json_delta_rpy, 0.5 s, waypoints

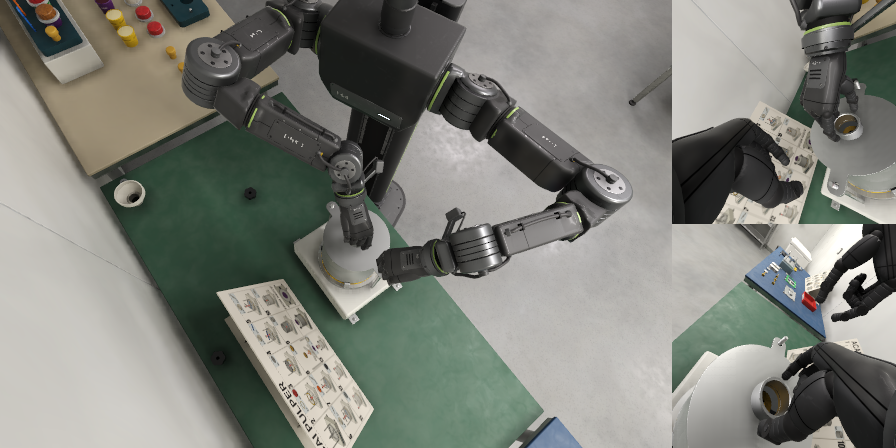R 402 140 1024, 1 -1 -100, 63 78 0, 34, tips 13 7 105, 13 71 106, 6 37 62, -8 34 55, -18 33 50. L 459 238 1103, 0 0 -100, -50 87 0, 12, tips 13 -22 105, 13 -57 105, 5 -37 62, -9 -34 55, -18 -32 50. Base. Camera 711 188 1844, -35 -12 -93, -49 87 7

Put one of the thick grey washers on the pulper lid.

{"right": {"position": {"x": 18.7, "y": -103.0, "z": 12.3}, "rotation": {"roll": -1.1, "pitch": -0.7, "yaw": -5.8}, "thumb": {"thumb_x": -0.3, "thumb_y": -0.5, "thumb_z": 0.0}, "index": {"index_x": -0.4, "index_y": 0.2, "index_z": 0.0}, "middle": {"middle_x": 0.0, "middle_y": 0.0, "middle_z": 0.1}, "ring": {"ring_x": 0.0, "ring_y": 0.2, "ring_z": 0.1}, "little": {"little_x": 0.6, "little_y": 0.1, "little_z": -0.6}}, "left": {"position": {"x": -0.2, "y": -0.5, "z": 0.3}, "thumb": {"thumb_x": 0.0, "thumb_y": -0.1, "thumb_z": 0.0}, "index": {"index_x": -0.1, "index_y": 0.3, "index_z": -0.1}, "middle": {"middle_x": -0.2, "middle_y": 0.2, "middle_z": -0.1}, "ring": {"ring_x": 0.0, "ring_y": 0.1, "ring_z": 0.0}, "little": {"little_x": 0.5, "little_y": -0.1, "little_z": -0.7}}, "base": {"forward": -0.1, "left": 0.1, "turn_left": 0.0}}
